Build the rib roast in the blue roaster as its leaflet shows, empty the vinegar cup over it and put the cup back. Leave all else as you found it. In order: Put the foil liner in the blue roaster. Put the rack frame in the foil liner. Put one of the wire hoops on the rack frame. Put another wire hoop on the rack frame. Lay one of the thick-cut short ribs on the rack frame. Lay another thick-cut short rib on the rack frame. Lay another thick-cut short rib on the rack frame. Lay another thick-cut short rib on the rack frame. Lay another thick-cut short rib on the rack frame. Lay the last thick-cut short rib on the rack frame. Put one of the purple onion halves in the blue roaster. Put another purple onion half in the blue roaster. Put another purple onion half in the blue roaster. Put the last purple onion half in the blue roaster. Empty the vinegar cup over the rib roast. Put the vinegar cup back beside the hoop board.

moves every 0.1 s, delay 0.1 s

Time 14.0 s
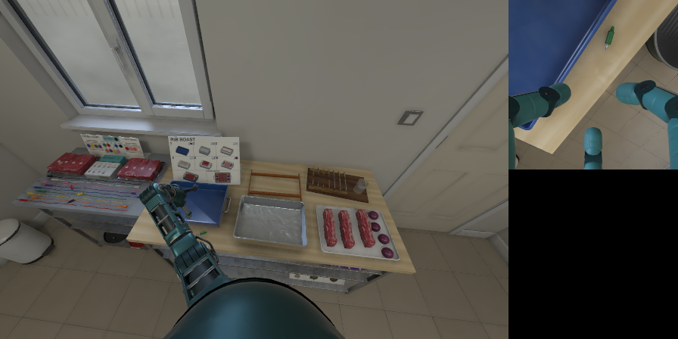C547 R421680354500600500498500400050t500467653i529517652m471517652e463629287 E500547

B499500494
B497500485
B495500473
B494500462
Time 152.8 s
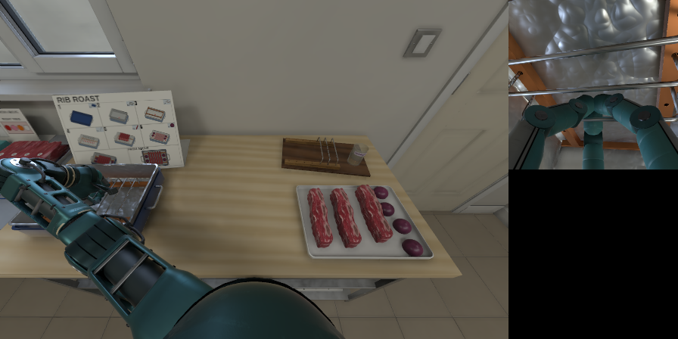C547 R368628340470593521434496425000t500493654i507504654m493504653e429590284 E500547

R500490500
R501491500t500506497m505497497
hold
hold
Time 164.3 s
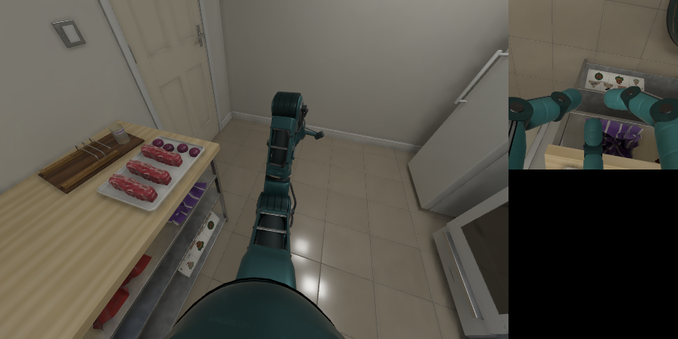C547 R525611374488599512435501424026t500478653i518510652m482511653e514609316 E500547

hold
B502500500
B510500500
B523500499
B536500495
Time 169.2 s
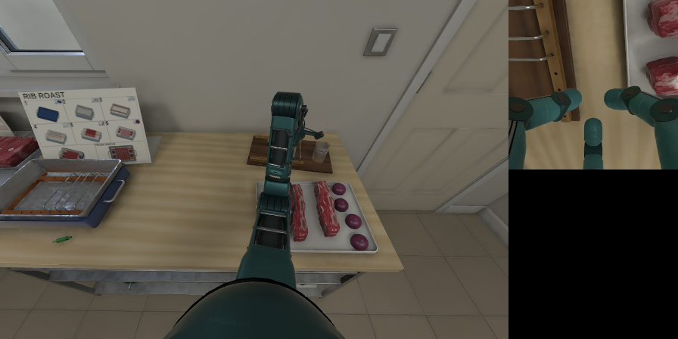C547 R525611374488599512435501424026t500478653i518510652m482511653e514609316 E500547

hold
hold
hold
hold
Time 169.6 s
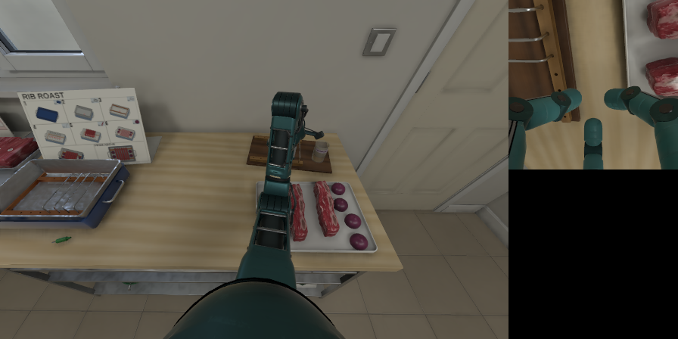C547 R525611374488599512435501424026t500478653i518510652m482511653e514609316 E500547

R504504515
R508508532
R511511544
R512512549
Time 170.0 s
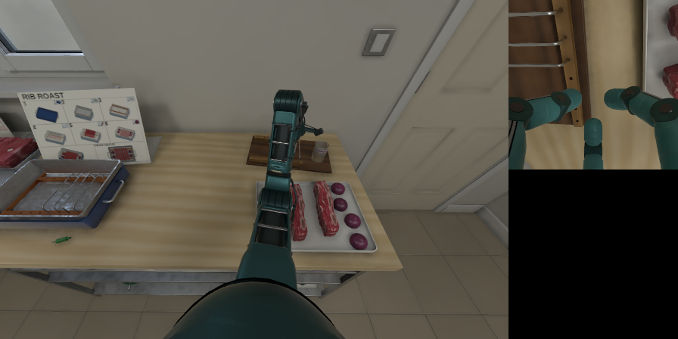C547 R527613382488599512435501424026t500478653i518510652m482511653e515606318 E500547

R512511549
R511510546
R510509540
R508508533
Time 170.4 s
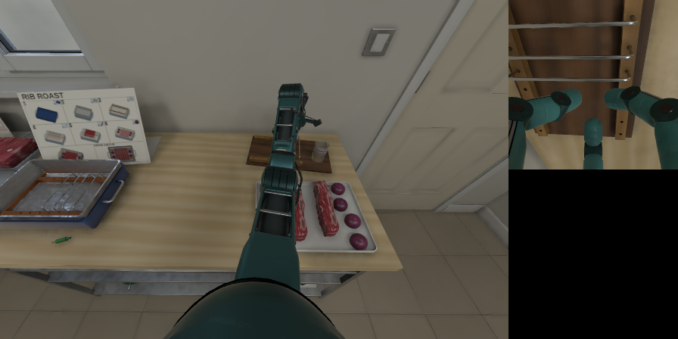C547 R532618402488599511435500424026t500478653i518510652m482511653e516592323 E500547

R505504520502500500500
R502501508
hold
hold
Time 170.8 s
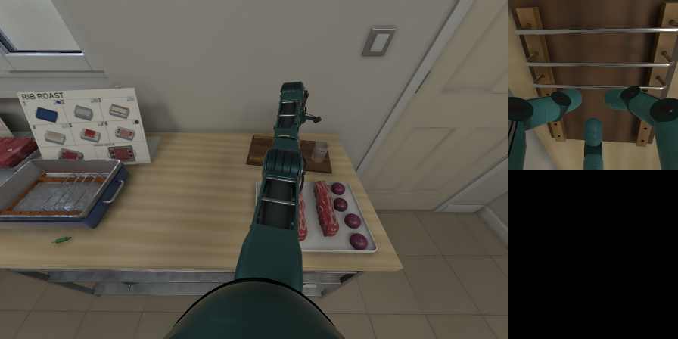C547 R534620409487598512435501424026t500478653i518510652m482511653e517580326 E500547

hold
hold
hold
R499500500
hold
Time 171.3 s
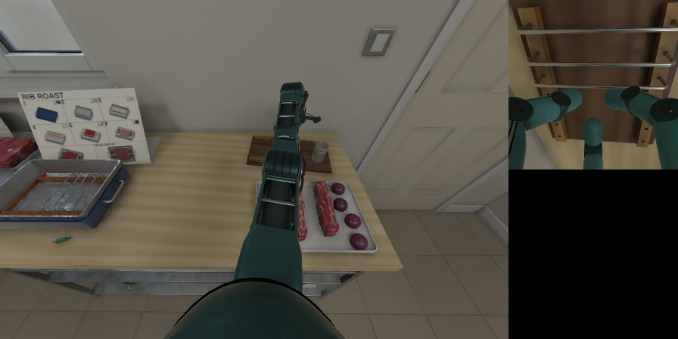C547 R534620409488598512435501424026t500478653i518510652m482511653e517580326 E500547

hold
hold
R504510499
R507519497
R506522497500501500500
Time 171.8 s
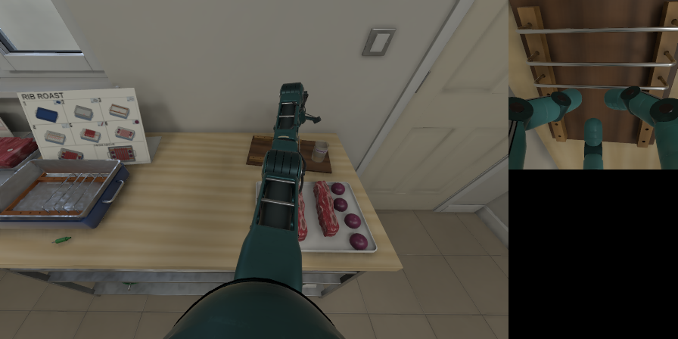C547 R535621409488598512435502424026t500478653i518510652m482511653e518581326 E500547

R502519499499503500500
R499514501499506500500
R497508501499507500500
R498504500500505500500
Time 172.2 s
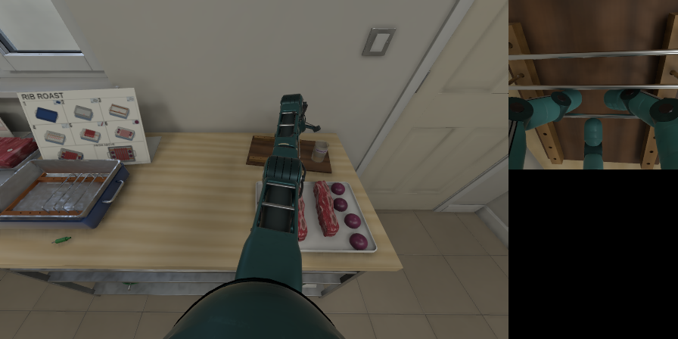C547 R536629409488599512433501426026t500478653i518510652m482511653e517585325 E500547

hold
hold
hold
Rt500503500i498499500m503498500
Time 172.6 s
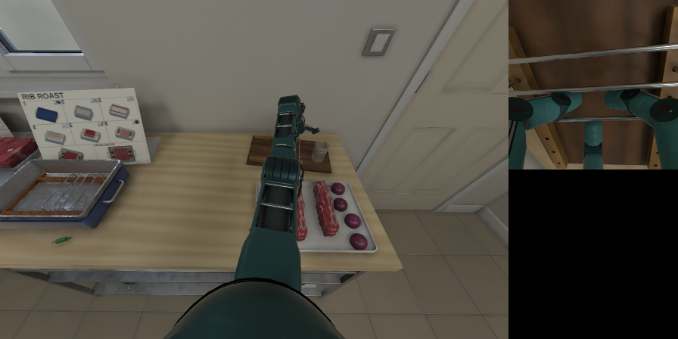C547 R535630409488599512429500430026t500478653i518510652m482511653e517585325 E500547

Rt500505500i496498500m505497500
Rt500505500
Rt500505500i496498500m505497500
Rt500505500i496498500m505497500
Rt500505500i496498500m505497500
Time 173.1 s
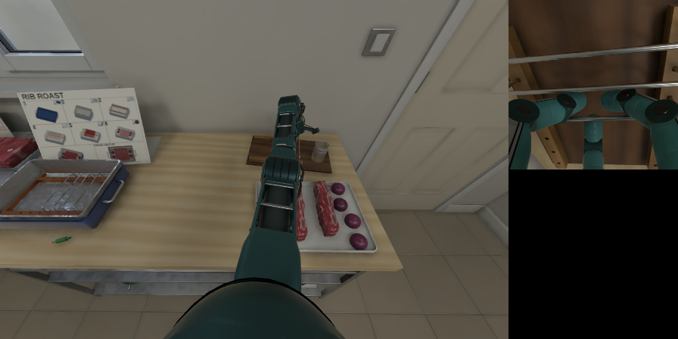C547 R535630409488599512429500430016t500484653i514508652m486508653e517585325 E500547

Rt500505500i496498500m505497500
Rt500505500i496498500m505497500
Rt500505500i496497500m505497500
Rt500506500i496497500m504497499
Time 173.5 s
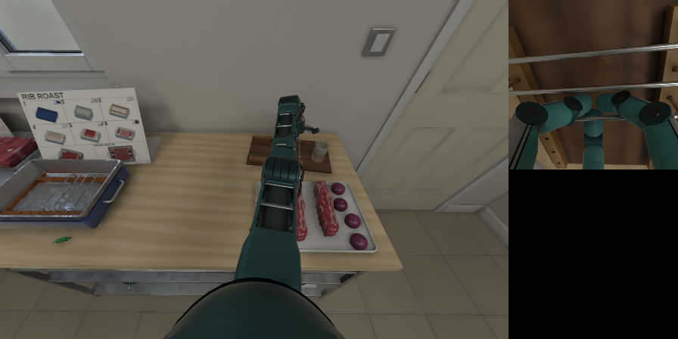C547 R535630409488599512429500430004t500490653i510506653m492505653e517585325 E500547

R500499500i495497500
R499497500t500503498i497498498m505497497
R498494500t500506497i494497497m508496496
R496494500m507496496
